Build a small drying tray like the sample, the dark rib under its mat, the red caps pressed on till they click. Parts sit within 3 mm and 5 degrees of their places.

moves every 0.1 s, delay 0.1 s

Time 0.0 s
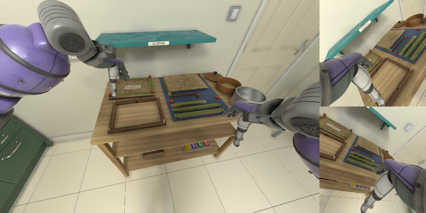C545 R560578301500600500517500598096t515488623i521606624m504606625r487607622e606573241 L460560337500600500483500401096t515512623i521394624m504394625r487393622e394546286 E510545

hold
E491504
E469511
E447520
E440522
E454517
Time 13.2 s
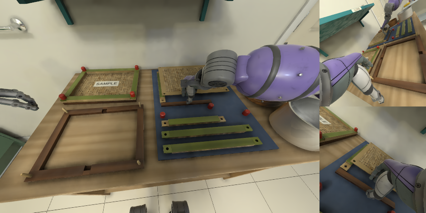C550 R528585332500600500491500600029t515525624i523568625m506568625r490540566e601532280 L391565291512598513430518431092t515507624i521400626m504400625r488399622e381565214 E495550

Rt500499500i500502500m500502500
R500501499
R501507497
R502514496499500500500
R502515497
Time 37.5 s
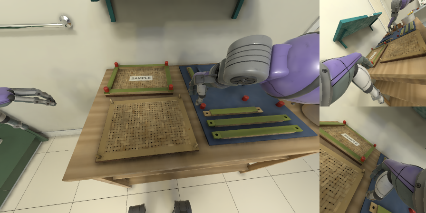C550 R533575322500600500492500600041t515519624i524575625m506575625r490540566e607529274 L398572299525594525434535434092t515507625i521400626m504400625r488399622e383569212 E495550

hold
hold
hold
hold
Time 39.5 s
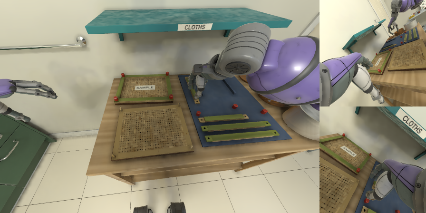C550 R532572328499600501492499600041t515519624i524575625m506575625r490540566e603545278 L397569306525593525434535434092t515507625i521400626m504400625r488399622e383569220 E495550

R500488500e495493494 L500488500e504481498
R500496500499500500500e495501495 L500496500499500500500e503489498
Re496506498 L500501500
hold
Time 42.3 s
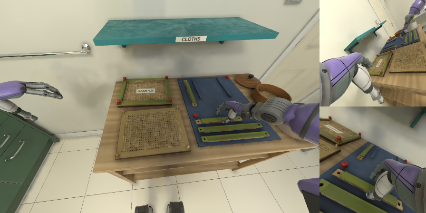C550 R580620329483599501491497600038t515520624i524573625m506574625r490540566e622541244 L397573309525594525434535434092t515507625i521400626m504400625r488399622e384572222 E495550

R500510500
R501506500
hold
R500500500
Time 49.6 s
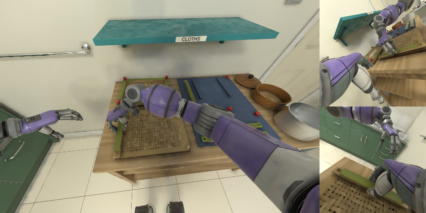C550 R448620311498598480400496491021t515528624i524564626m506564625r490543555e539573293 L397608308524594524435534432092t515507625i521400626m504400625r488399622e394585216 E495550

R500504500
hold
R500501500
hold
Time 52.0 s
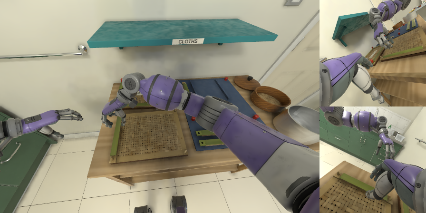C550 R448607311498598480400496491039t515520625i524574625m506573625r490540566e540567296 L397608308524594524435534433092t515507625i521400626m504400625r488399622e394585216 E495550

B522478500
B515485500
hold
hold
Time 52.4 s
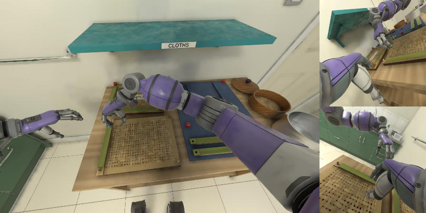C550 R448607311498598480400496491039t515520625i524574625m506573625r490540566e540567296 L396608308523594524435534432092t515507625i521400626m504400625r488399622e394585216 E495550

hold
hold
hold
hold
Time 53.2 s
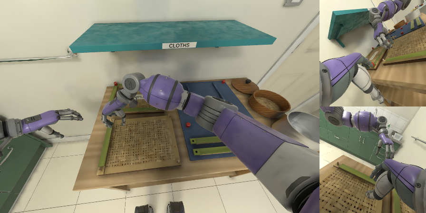C550 R448607311498598480400496491039t515520625i524574625m506573625r490540566e540567296 L397608308524594524435534432092t515507625i521400626m504400625r488399622e394585216 E495550

Re501504503 L500499500e498504500
R500499500e501508505 Le496508500
Re502511507 L500499500e495510501
Re501510508 Le494510501
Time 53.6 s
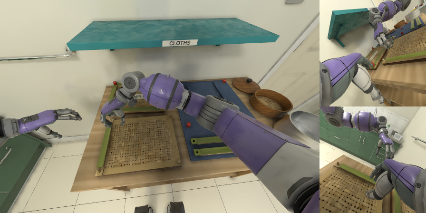C550 R449603310498598480400496491039t515520625i524574625m506573625r490540566e541566297 L397604306524594524435534432092t515507625i521400626m504400625r488399622e393584215 E495550

Re501512508 Le494512501
Re501514508 Le493514502
Re500514508 Le493514502
Re500514508 Le493514502
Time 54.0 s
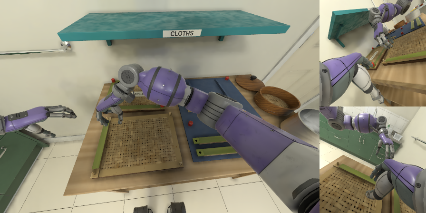C550 R449594307498598480400496491039t515520625i524574625m506573625r490540566e541563297 L397595304524594524435534432092t515507625i521400626m504400625r488399622e391581213 E495550

Re499513508 Le493513503
Re499513507 L500500500e493513503
R500500500e499513507 Le493513503
Re498512507 Le493513503
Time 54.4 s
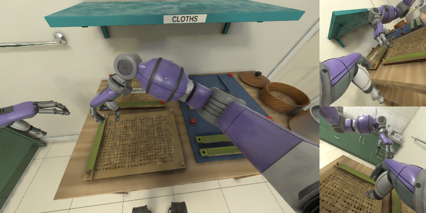C550 R449585305498598480400496491039t515520625i524574625m506573625r490540566e541560298 L397586301524594524435534432092t515507625i521400626m504400625r488399622e388577211 E495550

Re498512507 L500500500e493512503
R500500500e498510506 Le494510503
Re498509505 Le496509503
Re498507504 Le497507503
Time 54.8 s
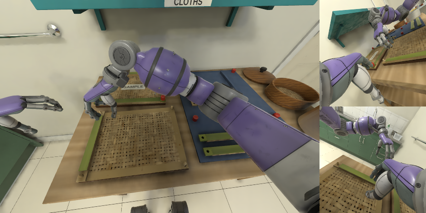C550 R449577303498598480400496491039t515520625i524574625m506573625r490540566e541556299 L397578300523594524435534432092t515507625i521400626m504400625r488399622e386573211 E495550

R500501500e499505503 L500501500e498505502
Re499504502 Le498504501
hold
hold
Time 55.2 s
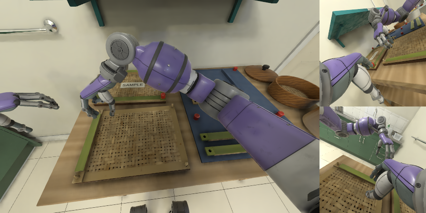C550 R449574302498598480400496491039t515520625i524574625m506573625r490540566e540555299 L397575299524594524435534432092t515507625i521400626m504400625r488399622e385572211 E495550

hold
hold
R513502508501500500500t500499500i500501500m500501500
R527502518503500500500
R542502528505500500500
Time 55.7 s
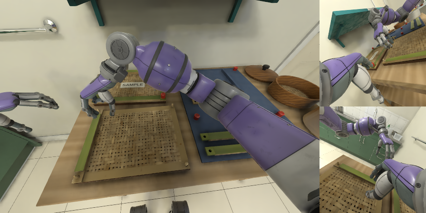C550 R453575305498598481400496491039t515520625i524574625m506574625r490540566e545555299 L397576299524594524435534432092t515507625i521400626m504400625r488399622e385572211 E495550

R549502533506500500500
R554502536506501500500
R555502537507501500500
R556502537507500500500
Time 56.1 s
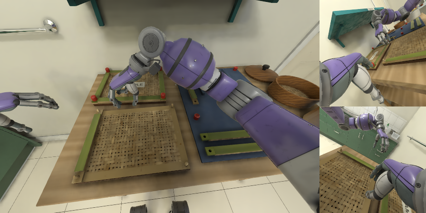C550 R473575318497599489400496492040t515519625i524575625m506574625r490540566e561555297 L397575299524594524435534432092t515507625i521400626m504400625r488399622e385572211 E495550

R555502537507500500500e535494493
R554503536506500500500e532493492
R554502536506500500500
R553503536506500500500
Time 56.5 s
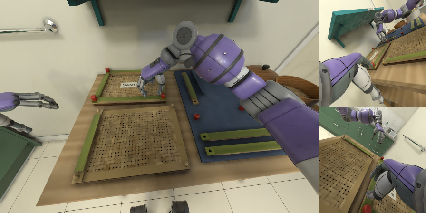C550 R495576334496600499400496491040t515519625i524575625m506574625r490540566e574554294 L397576299524594525435534433092t515507625i521400626m504400625r488399622e385572211 E495550

R554503537507501500500
R554502537507501500500
R554502536507500500500
R553503536507500500500
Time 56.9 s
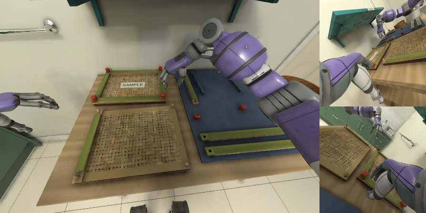C550 R518577349496600508400497492040t515519625i524575625m506574625r490540566e581551292 L397576299524594524435534432092t515507625i521400626m504400625r488399622e385572211 E495550

R549507533506500499500
R538517526505501499500
R523526516
R510522507502500500500
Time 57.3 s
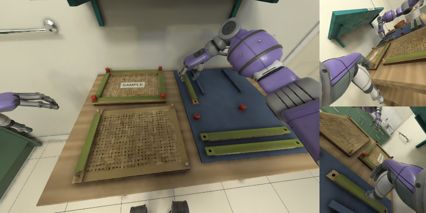C550 R536582361496599516400497492040t515519625i524575625m506574625r490540566e582551291 L397576299524594524435534432092t515507625i521400626m504400625r488399622e385572211 E495550

R502510502
R500503500 L500500500
hold
hold
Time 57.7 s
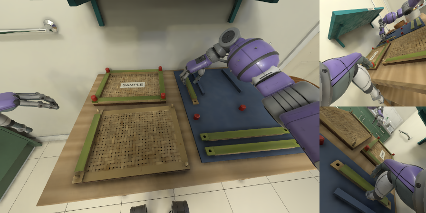C550 R538587363496598517400497492040t515519625i524575625m506574625r490540566e582552291 L397576299524594524435534432092t515507625i521400626m504400625r488399622e385572211 E495550

hold
R500508500t500506500i500496500m500495500e502500499
R501514501
R501513501t500505500i500496500m500495500
R500508500t500505500i500496500m500495500
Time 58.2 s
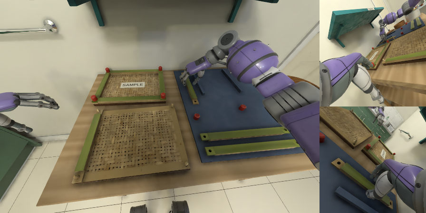C550 R538590363496598517400497492031t515524625i524571625m506570625r490540566e582552291 L397576299524594524435534432092t515507625i521400626m504400625r488399622e385572211 E495550

Rt500504500i500496500m500495500
Rt500504500i500496500m500495500
Rt499500500i500496500m501500500
Ri500496501m500501500
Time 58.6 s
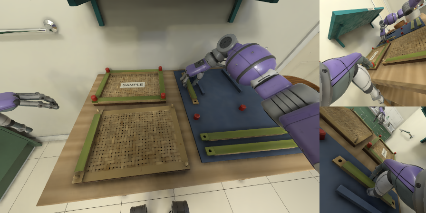C550 R538591363496598517400497492024t515527625i524567625m506566626r490540566e582553290 L397576299524594524435534432092t515507625i521400626m504400625r488399622e385572211 E495550

Ri500499500
Rt501508498i500499499m500496499
Rt502515496i499497498m500493498r500500497
R500499500t502518495i499493498m500491497
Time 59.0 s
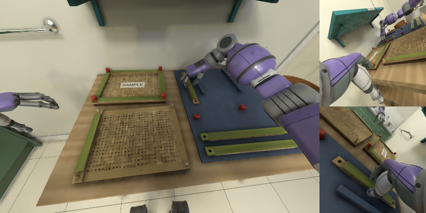C550 R538591363496598517400497492023t515528624i524566625m506566625r490540566e582553290 L397576299524594524435534432092t515507625i521400626m504400625r488399622e385572211 E495550

R500491500t501516496r500500497
R500481500t501515496r500500497
R500475500
R500474500r500500497
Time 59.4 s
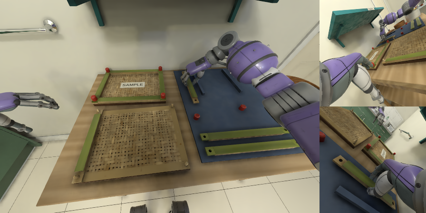C550 R538586363496598517400497492021t515529624i524566625m507565625r490540561e582550291 L397576299524594524435534432092t515507625i521400626m504400625r488399622e385572211 E495550

R500482500
R500490501r500501497
R500497500
hold
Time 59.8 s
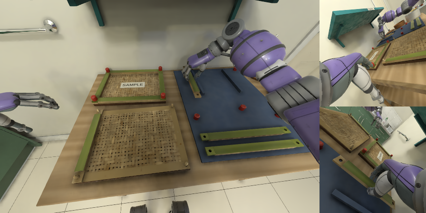C550 R538580363496598517400497492021t515529624i524566625m507565625r490541558e582548292 L397576299524594524435534432092t515507625i521400626m504400625r488399622e385572211 E495550

Rr500501498
hold
R499499498 L498500498
R494495485r500502500 L489501487
R489491469 L478501474
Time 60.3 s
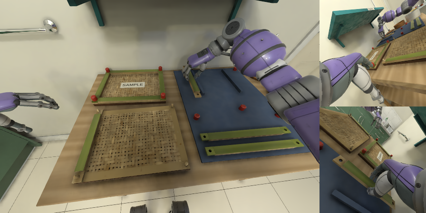C550 R538580362496598517400497492021t515529624i524566625m507565625r490542556e584549291 L397576298524594524435534432092t515507625i521400626m504400625r488399622e385573210 E495550

R484493452 L471501466
R480497444500499500500e530509475 L471501467
R478500438 L480501477
R478500437499498501500 L491501489
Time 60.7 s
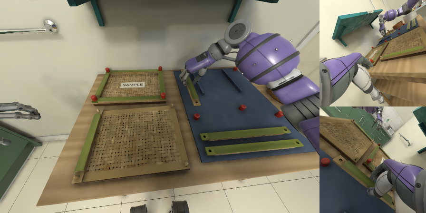C550 R530577342496598518400498491021t515529624i524566625m507565625r490544556e596553281 L386576286524594525435534432092t515507625i521400626m504400625r488399622e387574204 E495550

R478500438
R477500438 L499500500
R478500438499499501500
R478501439
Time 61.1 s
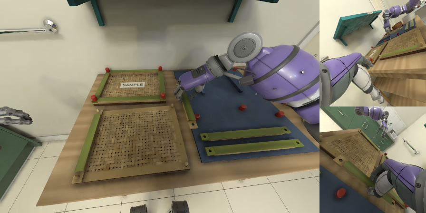C550 R521577317496598518401497490021t515529624i524566625m507565625r490544556e603555272 L384576284524594524435534432092t515507625i521400626m504400625r488399622e387574204 E495550

R481505446e507501490
R484509457499499500500e504502494
R491509474
R496506490
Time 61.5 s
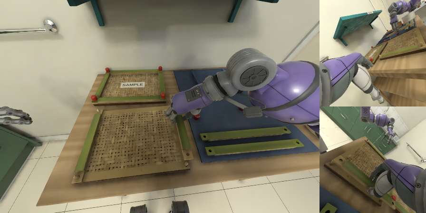C550 R514580296495598517401497489021t515529624i524566625m507565625r490544556e605556269 L384576284524594524435534432092t515507625i521400626m504400625r488399622e387574204 E495550

hold
R500500500499499501500
hold
hold
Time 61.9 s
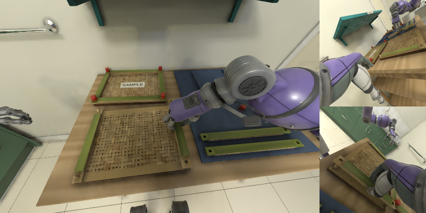C550 R513581295495599516401497488021t515529624i524566625m507565625r490544556e605556269 L384576284524594524435534432092t515507625i521400626m504400625r488399622e387574204 E495550

hold
R501501501
R502503501500500499500
R503504501
R502505500
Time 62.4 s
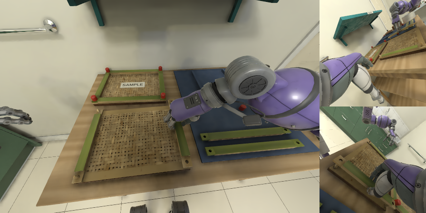C550 R514581295495599516401497488021t515529624i524566625m507565625r490544556e606556268 L384576284524594524435534432092t515507625i521400626m504400625r488399622e387574204 E495550

R502506500
R501506500
R501506500
R500505500
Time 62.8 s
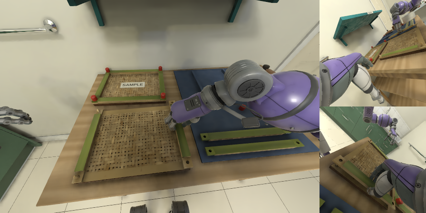C550 R515584296495599516401497488021t515529624i524566625m507565625r490544556e606557267 L384576284524594524435534432092t515507625i521400626m504400625r488399622e387574204 E495550

R500505500
R501506500
R501506500
R501506500
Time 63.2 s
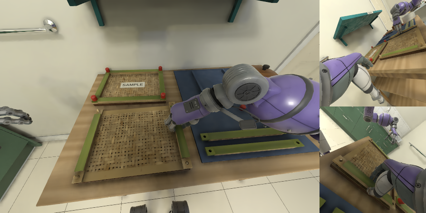C550 R515586295495599516401497488021t515529624i524566625m507565625r490544556e607557266 L384576284524594524435534432092t515507625i521400626m504400625r488399622e387574204 E495550

R500506500
R500506500
R500504500
R500502500
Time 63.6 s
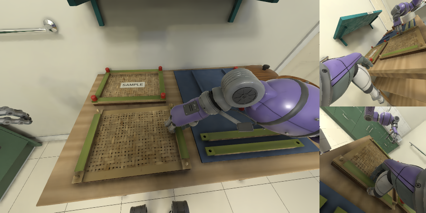C550 R515589295495599516401497488021t515529624i524566625m507565625r490544556e607558265 L384576284524594524435534432092t515507625i521400626m504400625r488399622e387574204 E495550

hold
hold
hold
R500501500t501507498i499496499m499496498
Rt501500500i500499500m500499500
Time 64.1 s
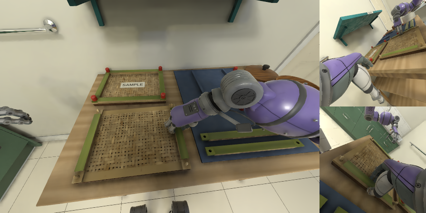C550 R515589296495599516401497488021t516529624i524566625m506566625r490544556e607558265 L384576284524594524435534432092t515507625i521400626m504400625r488399622e387574204 E495550

Rt500499500i500501500m500501500
R500498500t500499500i500502500m500502500
R501488500t500498500i500502500m500502500
R500475500t500498500i500503500m500503500
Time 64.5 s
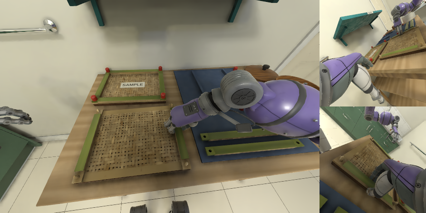C550 R515587295495599516401497488026t516527624i524568625m506568625r490544556e607558266 L384576284524594524435534432092t515507625i521400626m504400625r488399622e387574204 E495550

R500466500t500493500i500506500m500506500r500498504
R500465500i500505500r500497506
R500477500r500497507
Rr500499505
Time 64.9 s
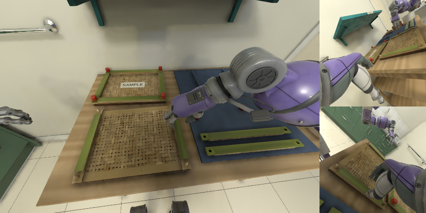C550 R515575295495599516401497488038t516521624i524573625m506573625r490541562e606553270 L384576284524594524435534432092t515507625i521400626m504400625r488399622e387574204 E495550

Rr500500504
R500500500
hold
B499501502
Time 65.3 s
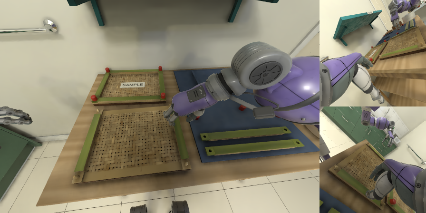C550 R515575295495599516401497488038t516520624i524574625m506574625r490540566e605553270 L384576284524594524435534432092t515507625i521400626m504400625r488399622e387574204 E495550

B497502504
hold
hold
hold
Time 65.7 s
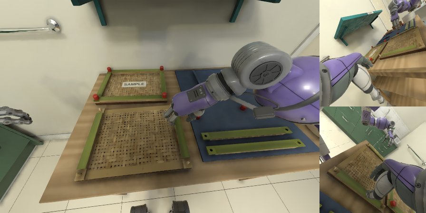C550 R515575296495599516401497488038t516520624i524574625m506574625r490541566e606553270 L384576284524594525435534433092t515507625i521400626m504400625r488399622e387574204 E495550

hold
hold
hold
hold
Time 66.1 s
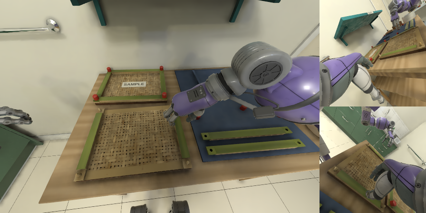C550 R515575295495599516401497488038t516520624i524574625m506574625r490541566e605553270 L384576284524594524435534432092t515507625i521400626m504400625r488399622e387574204 E495550

R500501500 L500498500
Re501497497 L500494500e500496501
Re501494496 L500490500e501493502
Re501491494 L500488500e501489501
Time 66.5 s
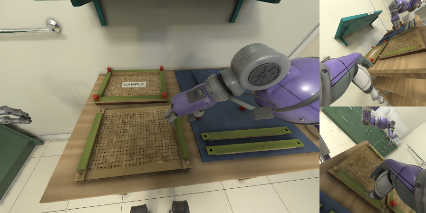C550 R515576296495599516401497488038t516520624i524574625m506574625r490541566e606554270 L384575285524594525435534433092t515507625i521400626m504400625r488399622e387574205 E495550

Re501491493 L500486500e501488501
R500501500e501489493 L500483500e500485501
Re501488492 L500482500e500483501
R500501500e501487492 L500480500e500481500
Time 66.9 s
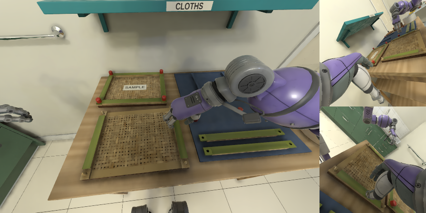C550 R515583297495599516401497488038t516520624i524574625m506574625r490541566e606556268 L384575286524594525435534432092t515507625i521400626m504400625r488399622e387574207 E495550

Re501486492 L500478500501500500500e500481501
Re501486492 L500477500e500480501
Re500485492 L500478500e500480501
Re500485492 L500478500e500479501
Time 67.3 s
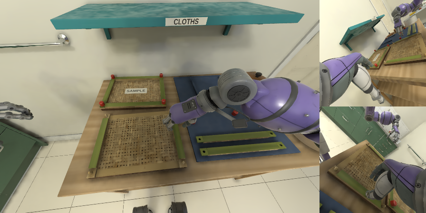C550 R515592299495599516401497488038t516520624i524574625m506574625r490541566e606559267 L384575288524594525435535433092t515507625i521400626m504400625r488399622e387575209 E495550

Re499485492 L500479500e500479501
Rt499500500e499484492 L500480500e501479500
Re498484492 L500482500e502480500
R500499500e498486493 L500485500e502482500
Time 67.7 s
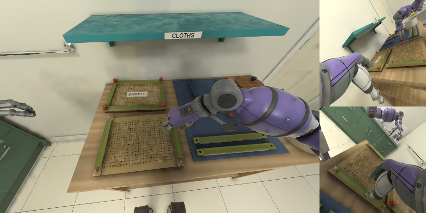C550 R514602302495599516401497488038t515520624i524574625m506574625r490541566e605562267 L384576291524594525435535433092t515507625i521400626m504400625r488399622e387576212 E495550

Re499489495 L500489500e501486500
Re499491497 L500491500499500500500e500489500
R500499500 L500494500e500493500
hold
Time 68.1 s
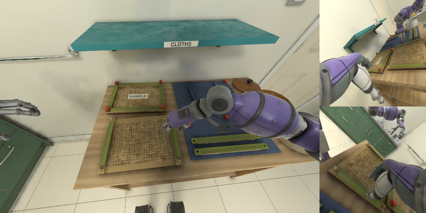C550 R514607304495599516401497488038t515520624i524574625m506574625r490541566e604564267 L384577293524594524435534432092t515507625i521400626m504400625r488399622e387576214 E495550

R500499500 L500499500
hold
hold
R502499500500501500500i500499500 L500499500
R511500500499508501500
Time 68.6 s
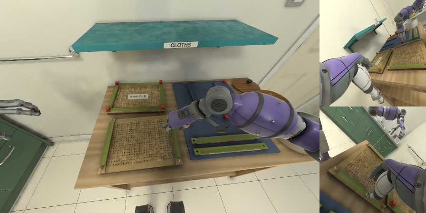C550 R514607304495599516401497488038t515520624i524574625m506574625r490541566e605564267 L384577293524594524435534432092t515507625i521400626m504400625r488399622e387576214 E495550

R523500500497516503500
R534501499495524504500
R540501499495529504500
R544502499494531505500
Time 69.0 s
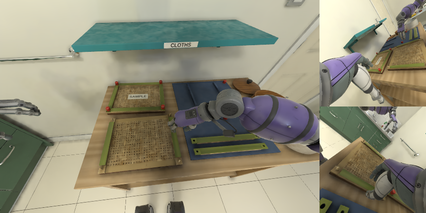C550 R525607304495599512401493514038t515520624i524573625m506574625r490541566e614556255 L384577293524594525435534433092t515507625i521400626m504400625r488399622e387576214 E495550

R544501499494531505500
R544501499494531505500
R542502499495531504500
R543502499495531504500
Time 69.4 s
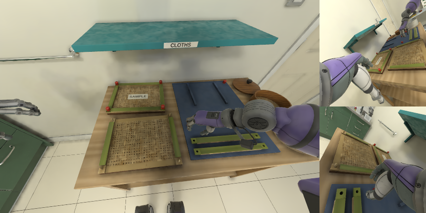C550 R543608303492599507418490556038t515520624i524573625m506574625r490541566e622538242 L384577293524594525435534433092t515507625i521400626m504400625r488399622e387576214 E495550

R543502498494531505500
R544501498494532505500
R544502499494532505500
R544502499494532505500
